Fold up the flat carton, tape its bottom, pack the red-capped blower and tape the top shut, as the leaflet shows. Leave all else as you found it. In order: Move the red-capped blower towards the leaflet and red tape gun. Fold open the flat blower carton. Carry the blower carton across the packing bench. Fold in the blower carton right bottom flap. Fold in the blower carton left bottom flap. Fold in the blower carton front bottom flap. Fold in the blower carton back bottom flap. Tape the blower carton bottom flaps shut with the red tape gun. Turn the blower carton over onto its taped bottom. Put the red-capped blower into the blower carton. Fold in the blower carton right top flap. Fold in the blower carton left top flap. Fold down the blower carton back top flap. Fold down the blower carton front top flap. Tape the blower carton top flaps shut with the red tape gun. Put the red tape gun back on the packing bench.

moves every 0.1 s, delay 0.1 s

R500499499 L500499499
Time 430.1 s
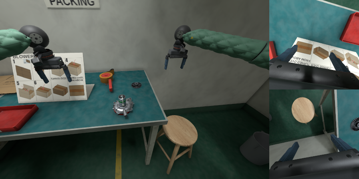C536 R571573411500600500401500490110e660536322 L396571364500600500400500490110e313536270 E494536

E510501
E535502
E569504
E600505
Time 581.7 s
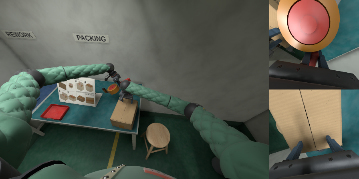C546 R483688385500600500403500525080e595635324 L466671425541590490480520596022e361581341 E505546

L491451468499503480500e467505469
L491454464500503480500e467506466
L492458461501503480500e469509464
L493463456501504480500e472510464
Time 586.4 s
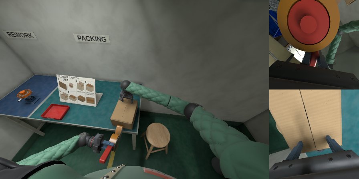C546 R484688387500600500403500525080e595635326 L466681290597501478514418555022e329629224 E505546

L505501516e522526491
L504483514498500500500e516517490
L503466509496499501500e504503493
L503454507494499502500
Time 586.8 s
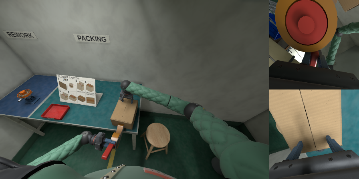C546 R484688387500600500403500525080e595635326 L467684295597501477513417554022e336638218 E505546

L503449508491500502500
L503454507488500502500
L503461507486500503500e484482521
L504465512484499503500e486485526
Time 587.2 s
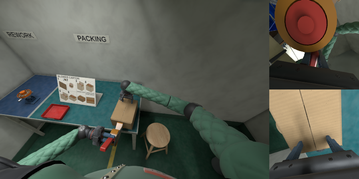C546 R484688387500600500403500525080e595635326 L468665298597502477517427567022e331632222 E505546

L505464520483500504500
L507467527483500504500
L508472532483500504500
L509479533483500504500e504505537
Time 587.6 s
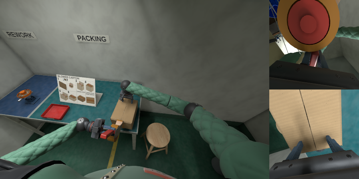C546 R484688387500600500403500525080e595635326 L470651306597502477521447582022e326626234 E505546

L509485533483500504500e505505537
L509488532483499504500e507506534
R501504498 L508489528484499504500e507506530
L505493518489499503500e505503520
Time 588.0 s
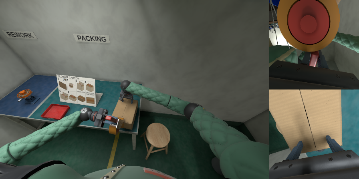C546 R484688386500600500403500525080e595635326 L473645320597502476523469592022e328628248 E505546

Le502501510
hold
hold
R507495496502499507460 L503497509494500502500
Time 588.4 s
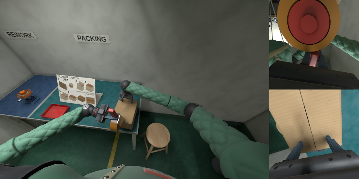C546 R484688387500600500403500525080e595635326 L474643325597502477523478595022e329629252 E505546

R514487494503499513460 L506495521489500503500
R518486492504499517460 L509494529487500503500
R514490491504500518460 L510495530487500503500
R511497489504500517460 L509496534486500504500e513506535
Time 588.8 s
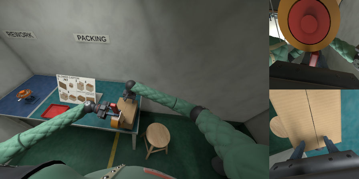C546 R487685385489599503404488524064e606637320 L476641330597502477523487596022e332631258 E505546

R510498489504500517460 L509497539486500504500e515506539
R510499490504500517500 L509498545485500504500e519508541
R510499490504500517500 L511500548485500504500e523510542
R510500489504500517500 L513501550485500504500e525509542
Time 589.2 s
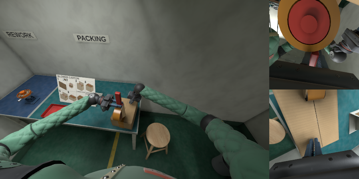C546 R491683381465593509409464522005e618643307 L479639345597501476524506597022e337633272 E505546

R510503490503500515500 L513503551486499504500e527508543
R507508493502500510500 L513504551488499504500e528507541
R503512497 L513504552489499504500e530507542
R501509499 L513505552490500503500e532506542
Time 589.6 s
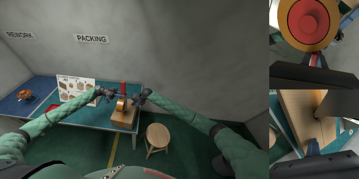C546 R495685377445582514420443520000e626647295 L484640368597501475523531592022e346636289 E505546

L512506553490500503500e534504542
L513507553490499503500e535502542
L514507553490499503500e536500541
L514507552490499503500e537499541
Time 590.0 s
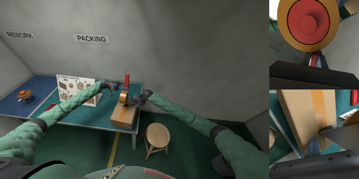C546 R495687377444582514421442519000e626648294 L490642390597501475522547585022e358637305 E505546

L513507550491499503500e538498539
L512509547490499504500e538496538
L512510544489500504500e538494536
L510510539487500504500e537494533
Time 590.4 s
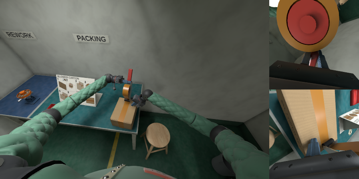C546 R494687377444582514421442520000e626648293 L495645411597501475519562576022e372635319 E505546

L510511533486499504500e534493529
L509513531485499504500
L508518530482499505500e542499525
L508522528480499505500e547504522
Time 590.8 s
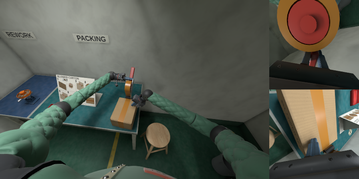C546 R494687376444582514421442520000e626648292 L498650424597501474516576564022e384632329 E505546

L508527525480499505500
L507530520481500505500
L505530515482500504500
L503526506485500504500
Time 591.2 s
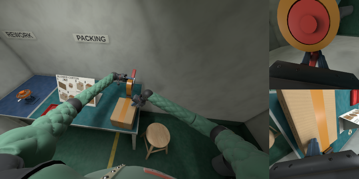C546 R494687376444582514421442520000e626648292 L501660436597501474510590541022e400633336 E505546

L501522499488499503500e530506505
L499526497491499503500e531507504
L500534498493500502500e540502509
L501536499494500501500e545496515
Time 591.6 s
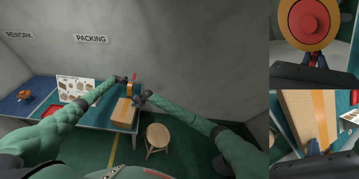C546 R494687376444581514421442519000e626648292 L501674438597501474505597523022e409636337 E505546

L502530499e545492516
L502503503502500500500e529489515
L501471507509500499500e507488512
L496453503513500498500e486491505
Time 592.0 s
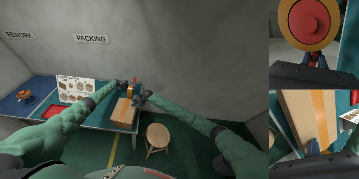C546 R494687376444581514421442520000e625648292 L502685439597500474505598520022e418635339 E505546

L493451494513500497500e476496498
L491450491513500496500e474497496
L491449491514500496500e478495497
L492451491514501496500e482494498
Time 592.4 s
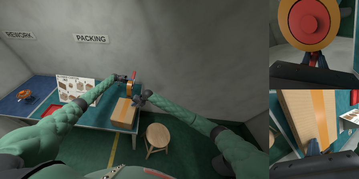C546 R494687376444581514421442519000e626648292 L500668440597502475508593537022e404634336 E505546

L492450490513501496500e483493499
L493450491513500496500e485493500
L493452491512500497500e488492500
L496470494508500498500e497494503
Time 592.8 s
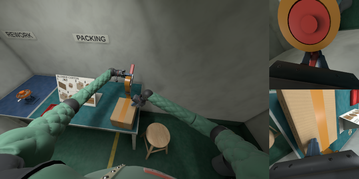C546 R494686376444581514421442519000e626648292 L497646436597502475514581557022e393632333 E505546

L499486497
hold
hold
R501482499 L493504496504506502500
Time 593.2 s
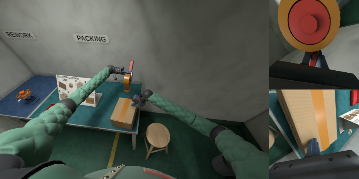C546 R494687376444582514421442519000e626648292 L496639435597502475515576563022e390631333 E505546

R502461498500500499540 L486510494510511503500
R509448494500500500540e512482512 L481512494513513504500
R519454487500500500540 L482512493514513504500
R531462479500500500540 L482511493514513504500
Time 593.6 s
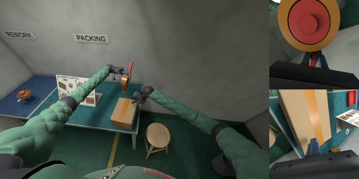C546 R496675375444582514421442520001e629644294 L491643433593508464521569570022e391629335 E505546

R538470474500500500540 L483512492514513504500
R542474474500500500540 L482512493514513504500
R542476474500499500540 L481512494514514504500
R543476474500499500529 L481514495514514505500
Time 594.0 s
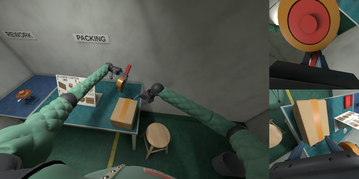C546 R509661366444582514421443520081e643637287 L483648431584521451532554578022e392624339 E505546

R542476473 L481513496514513505500e512483517
R541475474 L480513495513513504500e510484514
R541475473 L479513495514513504500e509485513
R541475474 L480515495514513505500
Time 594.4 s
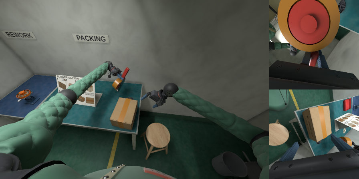C546 R527651355444582514420443519110e659627275 L475654430572536441545539580022e391618342 E505546

R539477475 L481515496515514505500
R525484483 L482516497514514505500
L483516497514513504500
R499500499 L483518498514513504500
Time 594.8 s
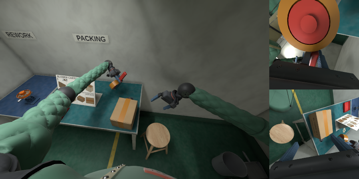C546 R541643346444582514421442519110e672615263 L467662429558553438559526577022e390615345 E505546

L483518499514513504500
L484518499514513504500
L484517498515513505500
L485517497515512505500e499494503
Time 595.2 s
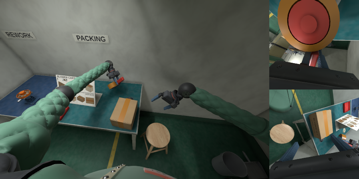C546 R541643346444582514421442519110e672615263 L461669429546566440570515570022e388613344 E505546

L485517498515513504500e498494502
Re498500506 L485517499514513504500
L485518500515513504500
L485518501515512504500
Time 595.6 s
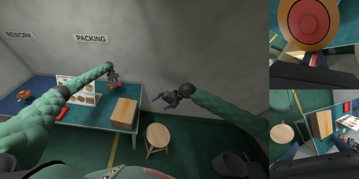C546 R541643346444582514420442519110e672615263 L455677429531580448582505557022e383612343 E505546

L485518500515513504500
L485517500515513504500
L485516500515513504500
L486516500515513504500
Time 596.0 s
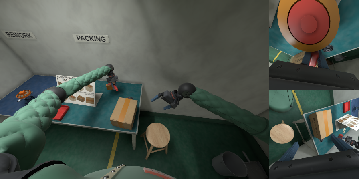C546 R541643346444582514420442519110e672614263 L449687429517591463592498539022e378611340 E505546

L486516501515512504500
L486516501515512504500
L486516501515513504500
L486516500515513504500
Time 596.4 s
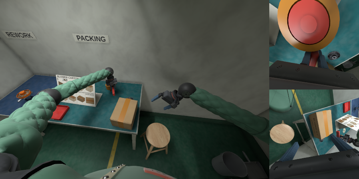C546 R541643346444582514420442519110e672614264 L444693430509597478597497523022e372612336 E505546

L488518501515512504500
L489528501512509503500e500508495
L494539500508506502500e510514499
L497539499e516517501
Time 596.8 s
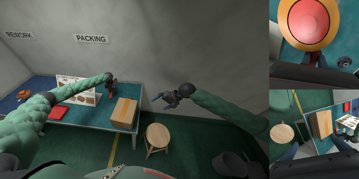C546 R541643346444582514420443519110e672614264 L438704431501600499600499503022e367613332 E505546

L500529499e517515502
L500513499e513508503
hold
L499498498
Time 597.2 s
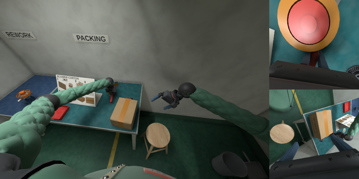C546 R541643347444582514420443519110e672614264 L438717431500600501600500501022e370618331 E505546

L500498499501500500500
hold
hold
hold
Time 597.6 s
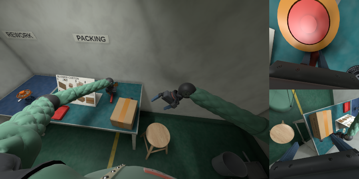C546 R541643347444582514420443519110e672614264 L437717431500600501600500501022e370618331 E505546

L500499500
R499499499
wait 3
L499500499501500500523
hold
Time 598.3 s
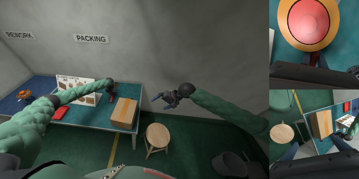C546 R541643347444582514420443519110e672614264 L437717432500600501600500501022e370618332 E505546

hold
hold
hold
hold
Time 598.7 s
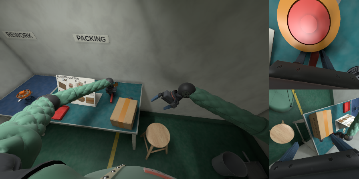C546 R541643347444582514420443519110e672614264 L437718432500600502600500501045e370618331 E505546

L500498499
hold
L500490499
L500477499
L499466500
L499462499
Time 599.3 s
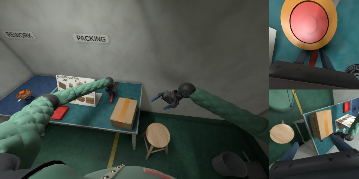C546 R541643347444582514420442519110e672614264 L437714432500600502600500501045e368617331 E505546

L500457499500500500540
L500451499500500500540
L500446499500500500540
L500444499500500500540e493479507
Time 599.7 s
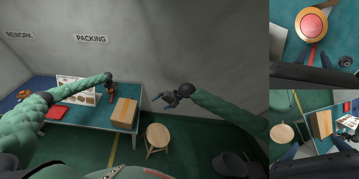C546 R541643347444582514420442519110e672614264 L437697432500600503600500501047e363610331 E505546

L499455499500500500540
L500476499
hold
hold
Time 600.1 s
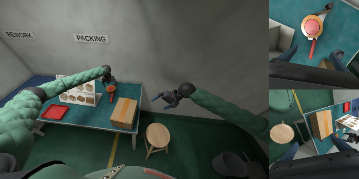C546 R541643347444582514420443519110e672614264 L437680432500600503600500501109e359603332 E505546

hold
hold
hold
hold
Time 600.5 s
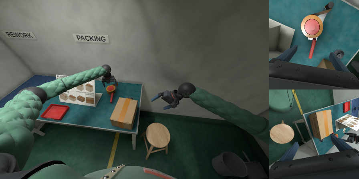C546 R541643347444582514420443519110e672614264 L438680431500600503600500501109e359603332 E505546

hold
hold
L499498499
hold
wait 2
